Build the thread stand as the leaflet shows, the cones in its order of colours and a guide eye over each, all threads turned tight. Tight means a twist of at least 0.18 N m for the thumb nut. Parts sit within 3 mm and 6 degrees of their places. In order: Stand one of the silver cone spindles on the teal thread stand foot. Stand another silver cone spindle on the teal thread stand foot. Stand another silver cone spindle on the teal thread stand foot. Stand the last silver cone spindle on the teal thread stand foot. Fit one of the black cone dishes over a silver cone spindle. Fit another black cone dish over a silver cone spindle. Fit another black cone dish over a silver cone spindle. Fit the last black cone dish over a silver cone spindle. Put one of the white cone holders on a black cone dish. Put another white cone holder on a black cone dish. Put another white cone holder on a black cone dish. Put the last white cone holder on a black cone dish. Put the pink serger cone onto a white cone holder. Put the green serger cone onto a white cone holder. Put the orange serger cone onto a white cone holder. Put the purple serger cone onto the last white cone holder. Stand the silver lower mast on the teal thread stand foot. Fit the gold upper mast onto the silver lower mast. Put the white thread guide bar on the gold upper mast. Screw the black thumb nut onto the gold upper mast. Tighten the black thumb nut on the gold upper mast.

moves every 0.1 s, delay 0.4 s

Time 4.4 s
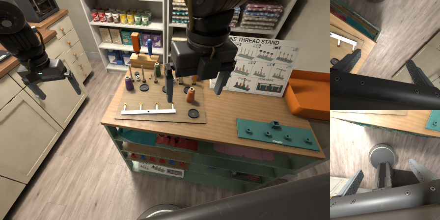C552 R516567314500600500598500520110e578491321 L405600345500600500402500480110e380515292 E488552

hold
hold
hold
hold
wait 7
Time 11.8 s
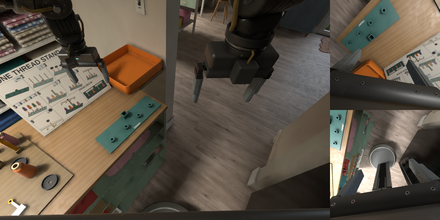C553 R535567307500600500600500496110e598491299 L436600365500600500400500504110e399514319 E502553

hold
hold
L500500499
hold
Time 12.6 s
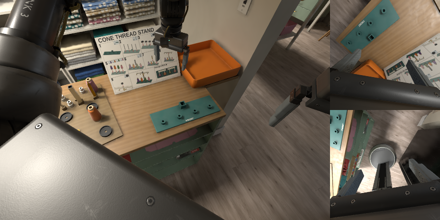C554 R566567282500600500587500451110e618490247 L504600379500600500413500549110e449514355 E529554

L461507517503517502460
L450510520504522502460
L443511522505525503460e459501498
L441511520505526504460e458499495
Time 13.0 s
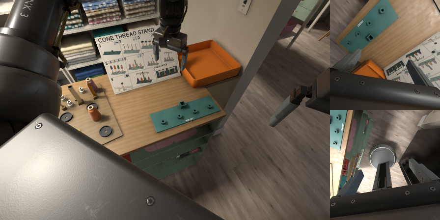C554 R566567282500600500587500451110e617490247 L501600380499600501415499552103e449514355 E529554

L441511517505527505465e458502494
L441511514505527505500e454511495
L441511512505527506500e452514493
L439512511505527507500e453512490
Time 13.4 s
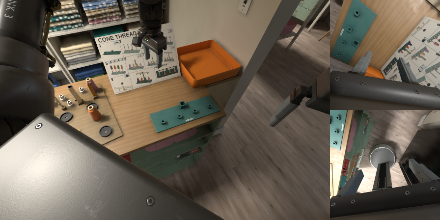C554 R566567282500600500587500451110e618490246 L483604387498600507433493574056e436515355 E529554

L438513508505527507500e452515487
L440511505504527508500e450518484
L440511501504527509500e450523482
L440511498504527509500e449526478
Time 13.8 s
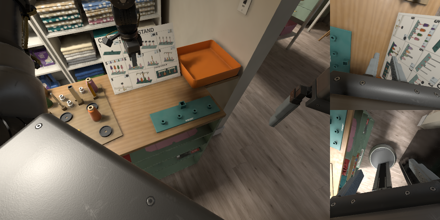C554 R566567282500600500587500451110e618490247 L460608393494599515464484592028e418518353 E529554

L440512495504527509500
L440512493503527510500
L441512490503527511500e453532466
L441512487503527512500e453538461
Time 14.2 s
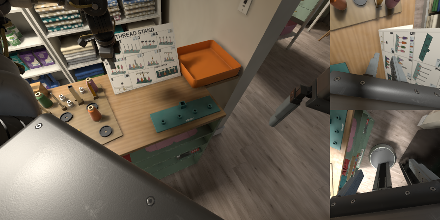C554 R566567282500600500587500451110e618490247 L437613395491597523501477597028e399524347 E529554

L442512484503526512500e454543456
L443512482502526512500e460542453
L444513479502525512500e463539449
L445513477502525513500e468530446
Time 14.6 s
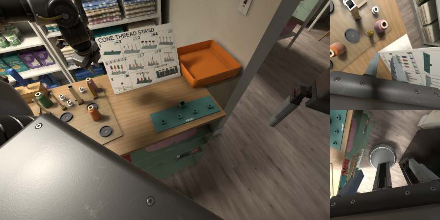C554 R566567282500600500587500451110e618490247 L414617392488595530539476589028e380535335 E529554

L445512474502524513500e472520442
L446512473502523514500e475509441
L452510474502520512500
L459511476501518511500
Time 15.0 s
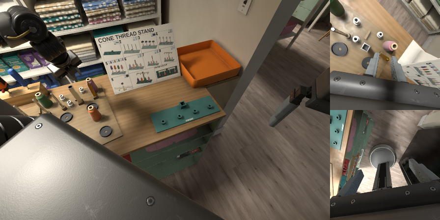C554 R566567282500600500587500451110e618490247 L392623385486592538569482570028e364552317 E529554

L471510482501513508500
L481509488501509505500
L491505494500504503500
hold
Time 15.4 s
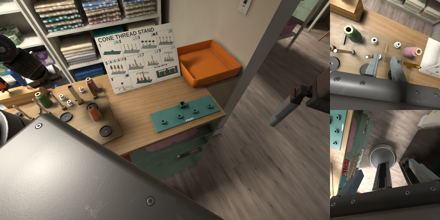C554 R566566282500600500587500451110e618490247 L372627375482588544588494547028e354557295 E529554

hold
hold
hold
L500511500e500506499
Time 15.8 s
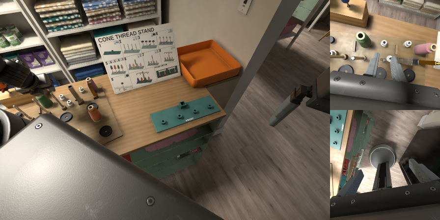C554 R566566282500600500587500451110e618490247 L365630370482587546593500537028e351558284 E529554

L500523500
L500531500
L500532500
L500526500
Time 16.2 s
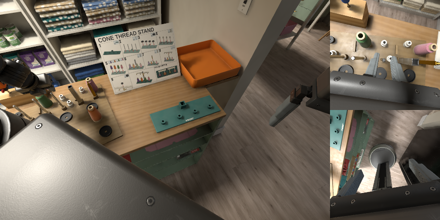C554 R566566282500600500587500451110e618490247 L365630370481587546593500537028e351558284 E529554

L500518499
L501509499
hold
hold
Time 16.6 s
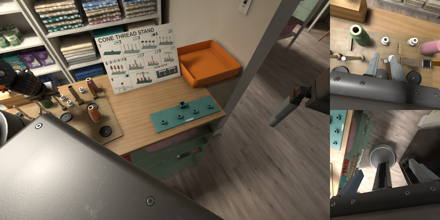C554 R566567282500600500587500451110e618490247 L365640371481587546593500537028e352561285 E529554

L500499500500501500472
Le500505497
hold
hold
hold
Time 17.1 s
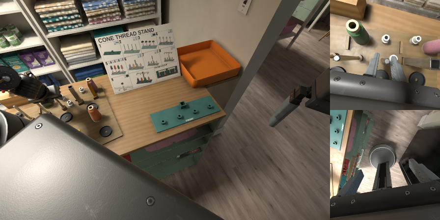C554 R566567282500600500587500451110e618490247 L365645371481587546593500537028e352561287 E529554

L500500500
hold
hold
L500491500
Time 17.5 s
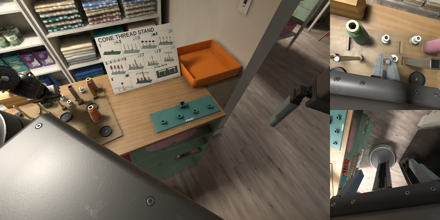C554 R566567282500600500587500451110e618490247 L365645370482587546593500536009e352562286 E529554

L501481500
L505471500
L512469500
L528470501
L544476501500501500500e505494524
L559485501500502500500
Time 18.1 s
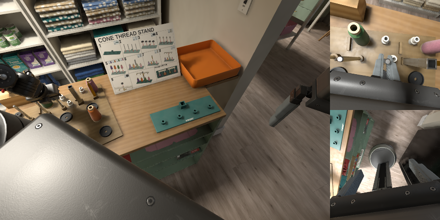C554 R566567282500600500587500451110e618490247 L365643370482587546593500536009e352561285 E529554

L569492502500502500500
L575497502499502500500
L575499501499502500500
L575500501499503500500
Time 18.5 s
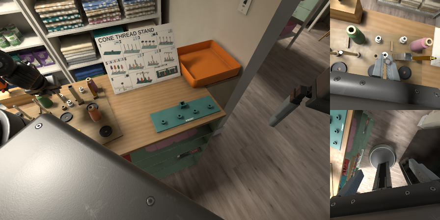C554 R566567282500600500587500451110e618490247 L374631371482587547593500536009e352558289 E529554

L575500501500503500500
Re499500500 L576500501e570479578
L576500500500502500500e585468575
L574498501500502500500e597457565
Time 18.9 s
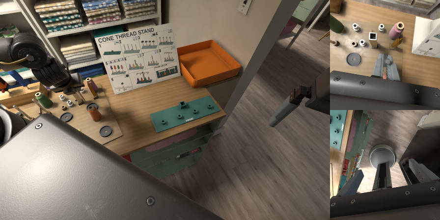C554 R566567282500600500587500451110e618490247 L401629371483587547594500533009e361552312 E529554

L573498501499502500500e601460550
L574498501499502500500e602465536
L574498501500502500500e597477524
L574499500500503500500e588488514
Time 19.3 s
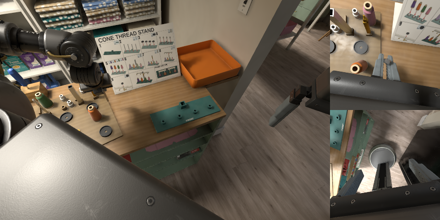C554 R566567282500600500587500451110e618490247 L427629371485587548595500530009e387545342 E529554

L575500500e581493507
L574501500500503499500e580490498
L575500501500503499500e575491493
L574500501e566497490
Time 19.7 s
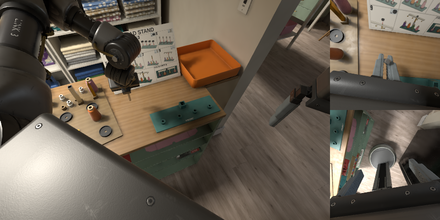C554 R566567282500600500587500451110e617490247 L455629372486587548596500528009e425531358 E529554

L575500500500502500500e563504487
L575502500500503500500
L575503501
L574504501500503499500
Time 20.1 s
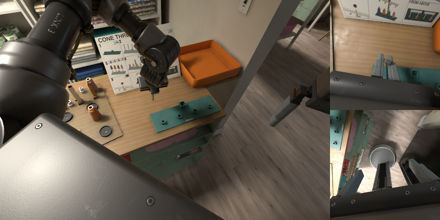C554 R566567282500600500587500451110e618490246 L487629373488587549597500524009e456528358 E529554

L573505501
L572506501501503499500
L569508501
L560512501501503500500
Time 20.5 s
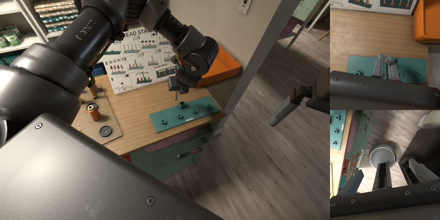C554 R566567282500600500587500451110e618490247 L516630373488587548598501521009e480531353 E529554

L548514501
L530515502
L515514502
L504509502
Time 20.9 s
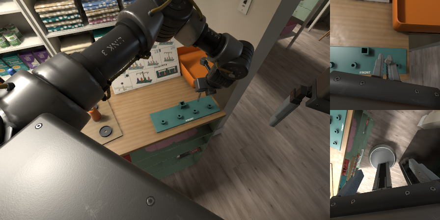C554 R566567282500600500587500451110e617490247 L540632373490587548598501519009e500538342 E529554

hold
hold
hold
hold
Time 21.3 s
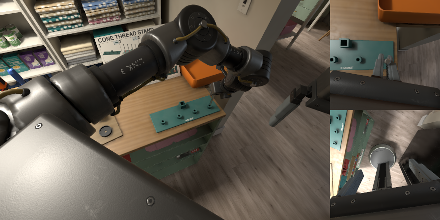C554 R566567282500600500587500451110e617490247 L557638373491587549599501517009e511547333 E529554

L499501500
L499504500
L499506500
Re500500500 L499506500e497508503
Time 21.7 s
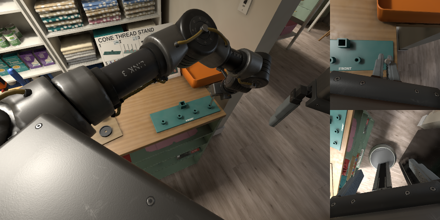C554 R566567282500600500587500451110e618490247 L558639374491587549599501517009e512548333 E529554

L500505500e496509502
L500506500
L500506500
L500498500
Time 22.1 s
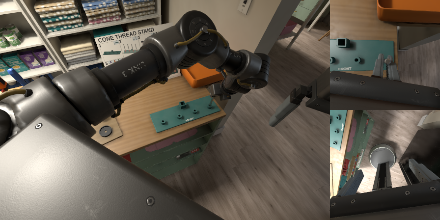C554 R566567282500600500587500451110e618490247 L557640374491587549599501517009e512549333 E529554

hold
hold
hold
hold
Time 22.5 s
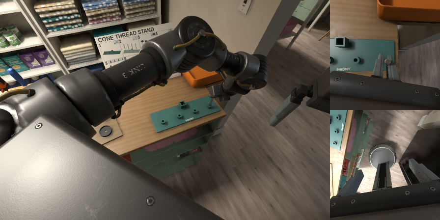C554 R566566282500600500587500451110e617490246 L557642374491587549599501517009e512552333 E529554

hold
L500501500
L499502499
L499504499
L499506499500501499500
L500506500
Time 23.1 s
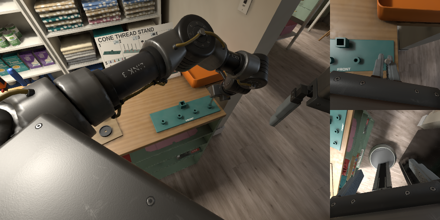C554 R566566282500600500587500451110e617490246 L557641374491587549599501517009e512551333 E529554

L500506500499500500500
L500505500
L500504500
hold
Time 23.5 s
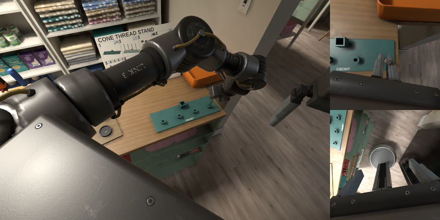C554 R566566282500600500587500451110e617490246 L557642373492587549599500516009e511552334 E529554

hold
hold
L499501500500500500513
hold
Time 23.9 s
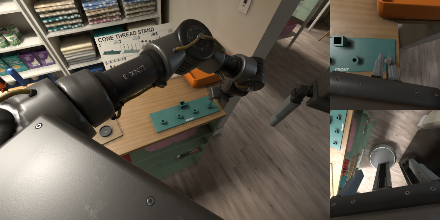C554 R566566282500600500587500451110e617490247 L557644374492587549599500517009e511553334 E529554

hold
hold
hold
hold
L500500500
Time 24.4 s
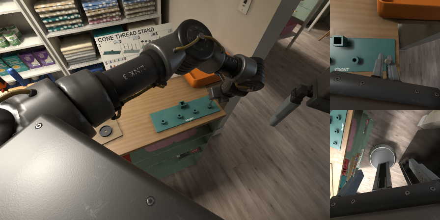C554 R566566282500600500587500451110e617490247 L557644374492587549599500516009e511553334 E529554

hold
L500494499
L500483500
L500468501
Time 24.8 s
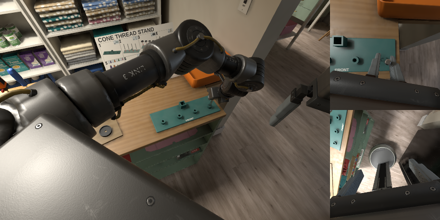C554 R566566282500600500587500451110e617490246 L557645373492587549599500517022e511554334 E529554

L499456501
L493453503
L485456507
L472465514500499500506e473466518
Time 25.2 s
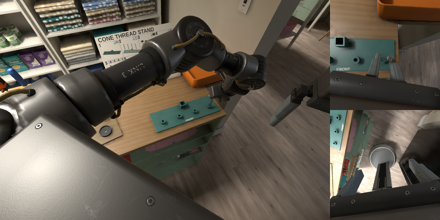C554 R566566282500600500587500451110e617490246 L557641373492587549599500516022e511552334 E529554

L459474521e465464521
L445483527500498500500e454469526
L436492528499498500500e446479529
L430497529499498500500
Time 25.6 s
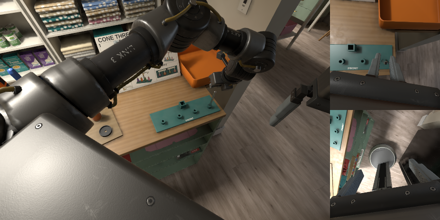C554 R566566282500600500587500451110e617490247 L554624375492587549599500516022e507539338 E529554

L428502527500498500500
L427503525500498500500
L427504521500498501500
L426503519500498501500
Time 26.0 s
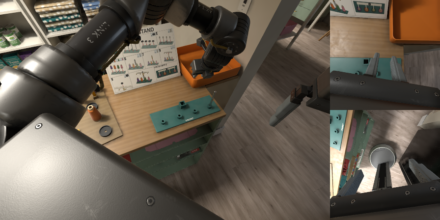C554 R566566282500600500587500451110e617490247 L533618385491587549598500519028e490528347 E529554

L425503516500498500500
L424503514500497500500
L423503510
L423503507500497500500
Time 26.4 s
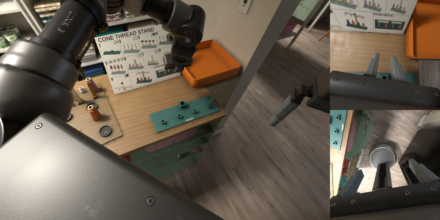C554 R566566282500600500587500451110e618490246 L508619393490587549598500521028e465526356 E529554

L423503504
L425504500499498500500e423519484
L424503497500498500500e421523477
L423504494500497500500e424520470
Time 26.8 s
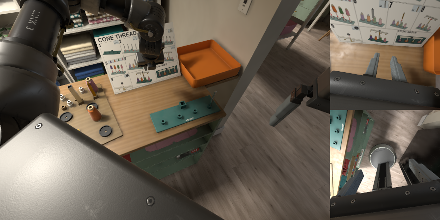C554 R566566282500600500587500451110e618490246 L476620399488587548597500524028e438526359 E529554

L425504491e429521464
L425504487500498501500e430527457
L425503484500498501500e433530450
L425503482500497500500e439528444
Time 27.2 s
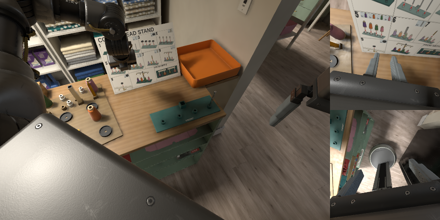C554 R566566282500600500587500451110e618490246 L446622399487587548596500527028e407532353 E529554

L427505478500497500500e445530440
L429505475
L429504472501498501500
L431504471501498500500e466529431
